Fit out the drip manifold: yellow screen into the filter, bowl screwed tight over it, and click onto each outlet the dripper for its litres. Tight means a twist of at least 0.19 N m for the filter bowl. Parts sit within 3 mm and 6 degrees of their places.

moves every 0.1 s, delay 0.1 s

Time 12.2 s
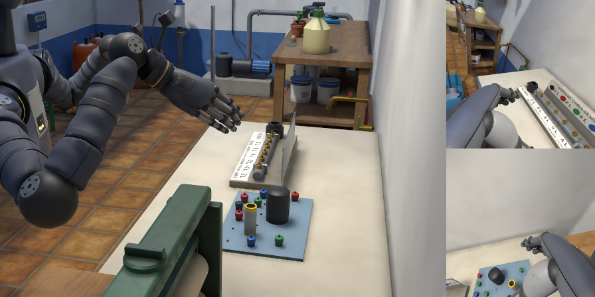C522 R500591526536567565582511444096t515488623i521606624m504606625r487607622l472604602e433608453 L469616669568561460453495412096t515512623i521394624m504394625r487393622l472396602e375638703

hold
R500498500 L500498500
R500492500e500492500 L500492500e500492500
R500484500e500483500 L500483500e500483500
R499476500e501477500 L499476500e501477501
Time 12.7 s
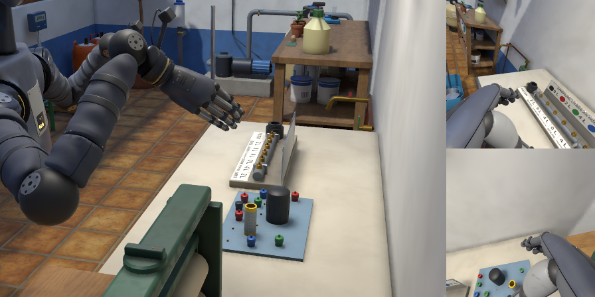C522 R500588526536567565582511444096t515488623i521606624m504606625r487607622l472604602e433607453 L470613669568561460453495412096t515512623i521394624m504394625r487393622l472396602e376637703

R499474500e503477502 L499474500e503475502
R500476500e502479501 L500477500e502477501
R501480500e500480500 L501480500e500480500
R500480500e500480500 L500480500e500480500
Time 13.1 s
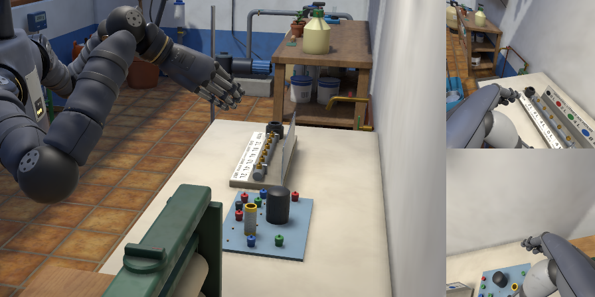C522 R500578526536567565582511444096t515488623i521606624m504606625r487607622l472604602e434597454 L469603669568561460453495412096t515512623i521394624m504394625r487393622l472396602e377627704

R499481500e500481500 L500480500e500481500
R499480500e500481500 L500480500e500480500
R500481500e499480500 L500481500e499481499
R501483500e498480498 L500483500e497483498
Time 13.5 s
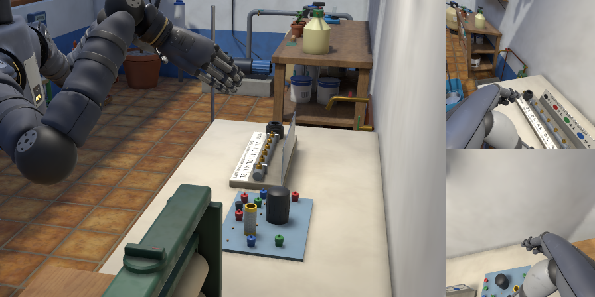C522 R500569526536567565582511444096t515488623i521606624m504606625r487607622l472604602e434589454 L469595669568561460453495412096t515512623i521394624m504394625r487393622l472396602e377619704

R500490500e496485498 L500489500e496488497
hold
hold
hold
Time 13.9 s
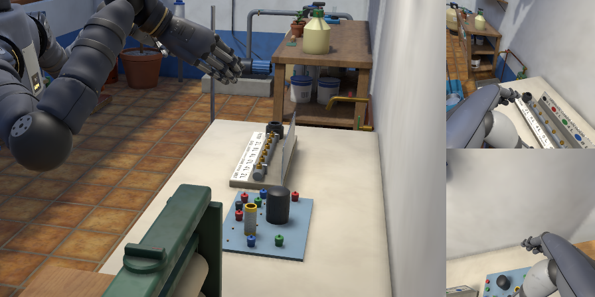C522 R500566526536567565582511444096t515488623i521606624m504606625r487607622l472604602e433583453 L469591669568561460453495412096t515512623i521394624m504394625r487393622l472396602e375613703

hold
hold
B500500502
B500500507
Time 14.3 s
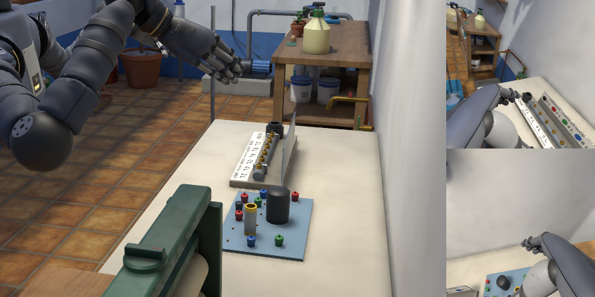C522 R500566526536567565582511444096t515488623i521606624m504606625r487607622l472604602e433583453 L470591669568561460453495412096t515512623i521394624m504394625r487393622l472396602e375613703

B500500516
L500500500 B500500526
R500499502 L499500501 B500500535
B500500543
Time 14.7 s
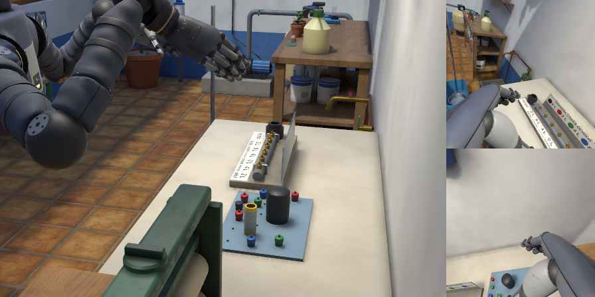C522 R502566533532567567585511449096t515488623i521606624m504606625r487607622l472604602e438583456 L464591675570561464457495410096t515512623i521394624m504394625r487393622l472396602e370613704

B500500551
R500500501 L499500501 B500500558
B500500564
B500500570
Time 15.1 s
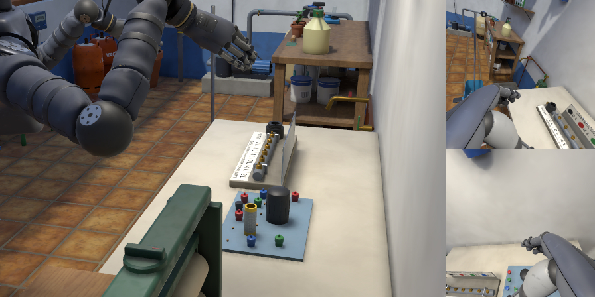C522 R507566556521567571592511463096t515488623i521606624m504606625r487607622l472604602e454583469 L447591690575561475472495404096t515512623i521394624m504394625r487393622l472396602e351614703

B500500574
L499500500 B500500578
B500500581
B500500584
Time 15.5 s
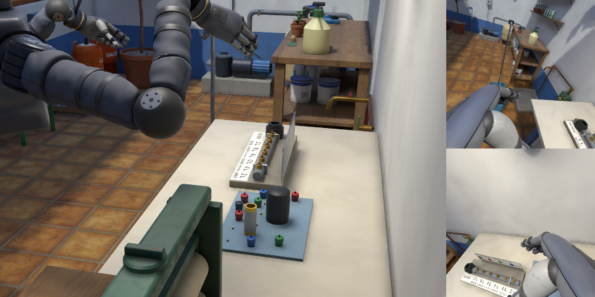C522 R508566589505567574598511484096t515488623i521606624m504606625r487607622l472604602e475583491 L419591706579561492494495400096t515512623i521394624m504394625r487393622l472396602e323614698

R499499501 B500500584
B500500584
R500500500 B500500583
B500500581
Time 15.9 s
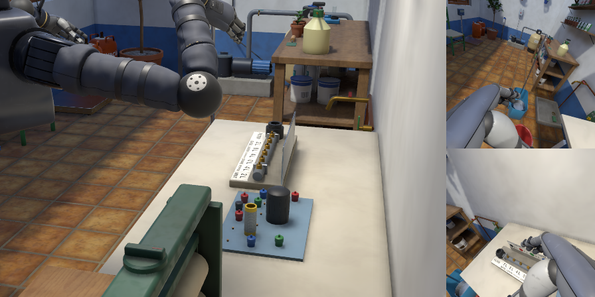C522 R499566625486567573599511509096t515488623i521606624m504606625r487607622l472604602e492583522 L385591716578561512519495402096t515512623i521394624m504394625r487393622l472396602e294614684

B500500577
B500500573
B500500568
B500500562
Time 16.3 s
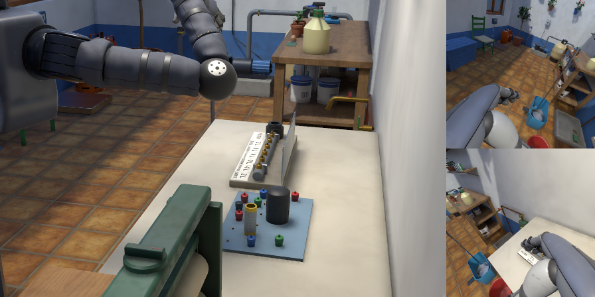C522 R484566654470567568595511531096t515488623i521606624m504606625r487607622l472604602e501583553 L352591717574561529540495409096t515512623i521394624m504394625r487393622l472396602e270614666

B500500555
B500500547
R501500499 B500500539
L501500500 B500500531
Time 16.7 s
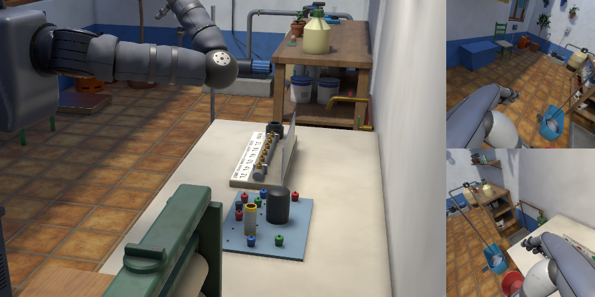C522 R470566672460567563589511545096t515488623i521606624m504606625r487607622l472604602e502583576 L330591714568561540554495416096t515512623i521394624m504394625r487393622l472396602e256614649

R501500498 B500500522
L501499500 B500500513
R502500499 L502499500 B501500505
B507500501
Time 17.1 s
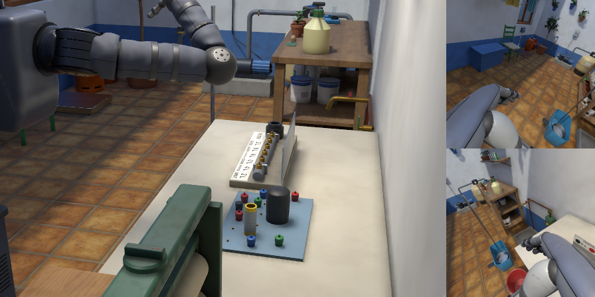C522 R465566678457567560586510550096t515488623i521606624m504606625r487607622l472604602e502583586 L322591712566561544559495419096t515512623i521394624m504394625r487393622l472396602e251614642

R501500500 B516500499
B527500499
B538500499
B547500500
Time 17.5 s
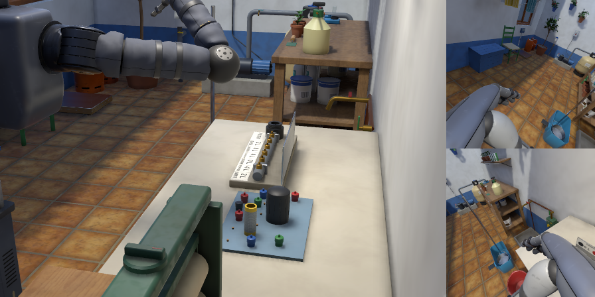C522 R467565684457567561586510550096t515488623i521606624m504606625r487607622l472604602e504583592 L325590719566561544559495419096t515512623i521394624m504394625r487393622l472396602e253613648

B554500500
B560500500
B565500500
B568500500
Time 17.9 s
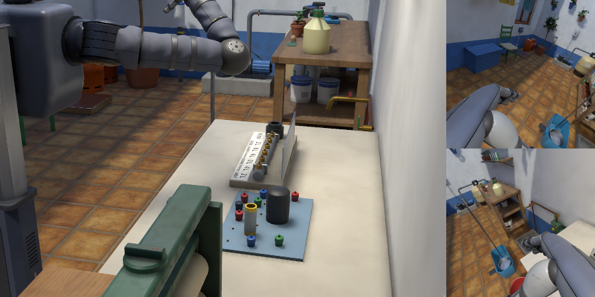C522 R476566707457567560586510550096t515488623i521606624m504606625r487607622l472604602e511583613 L333591742566561544559495419096t515512623i521394624m504394625r487393622l472396602e261613669

B569500500
B568500500
B567500500
B563500500
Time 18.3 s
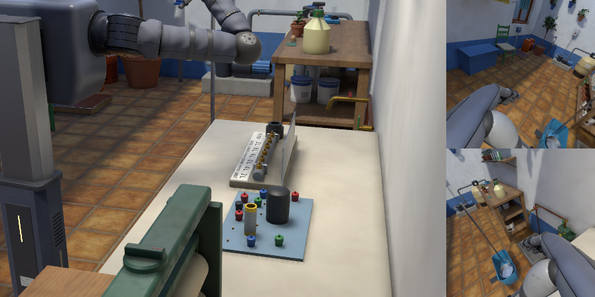C522 R485566736457567560586511550096t515488623i521606624m504606625r487607622l472604602e521583640 L343591770566561544559495419096t515512623i521394624m504394625r487393622l472396602e270613696

B558500500
B551500500
B543500499
B534500499
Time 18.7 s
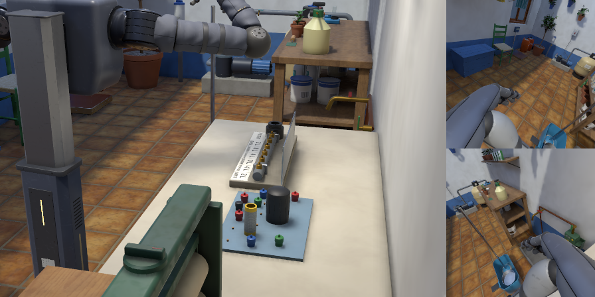C522 R493566758457567560586511550096t515488623i521606624m504606625r487607622l472604602e529583664 L351591793566561544559495419096t515512623i521394624m504394625r487393622l472396602e279613720

B524500500
B513500500
hold
B500500495
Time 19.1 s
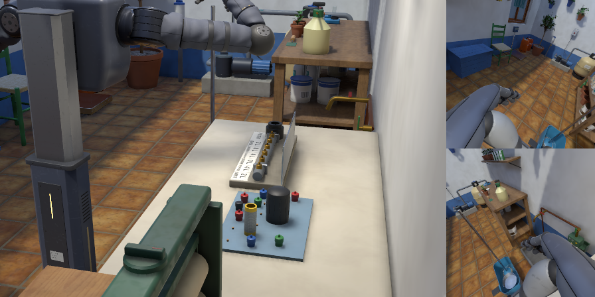C522 R497566767457567560586511550096t515488623i521606624m504606625r487607622l472604602e533583674 L354591801566561544559495419096t515512623i521394624m504394625r487393622l472396602e282613730

B499500489
B500500483
B500500477
R502501501 B500500471
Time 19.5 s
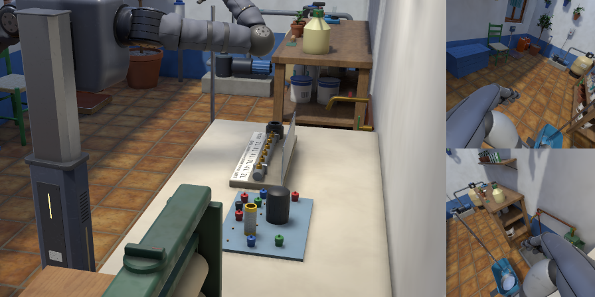C522 R500566762459567562588510547096t515488623i521606624m504606625r487607622l472604602e533583670 L358591801567561542556495417096t515512623i521394624m504394625r487393622l472396602e284613733

R501500499 L501500500 B500500465
B500500460
B500500455
L501500500 B500500450
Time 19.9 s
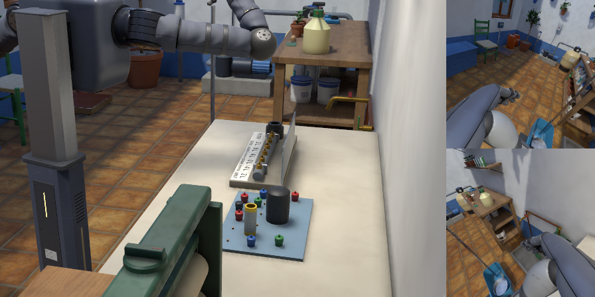C522 R510566750466567566592511537096t515488623i521606624m504606625r487607622l472604602e533583656 L374591804571561534547495412096t515512623i521394624m504394625r487393622l472396602e292613744

R501500500 B500500445
B500500440
B500500436
B500500432
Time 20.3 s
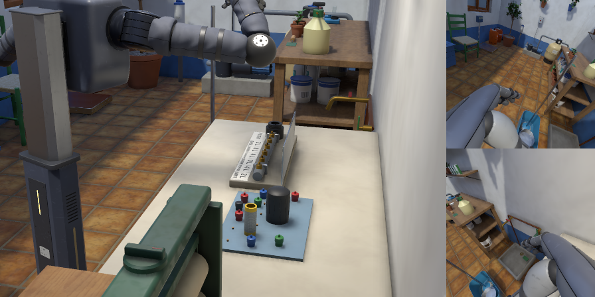C522 R523566729477567571597511521096t515488623i521606624m504606625r487607622l472604602e530583634 L398591806576561522531495405096t515512623i521394624m504394625r487393622l472396602e306613759

R500500499 B500500429
B500500425
L501500500 B500500422
B500500419
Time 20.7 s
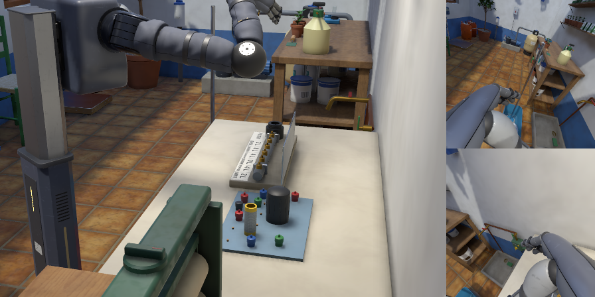C522 R534566700493567574599511500096t515488623i521606624m504606625r487607622l472604602e521583605 L429591801579561505510495401096t515512623i521394624m504394625r487393622l472396602e328613775

B500500417
B500500416
B500500414
B500500413
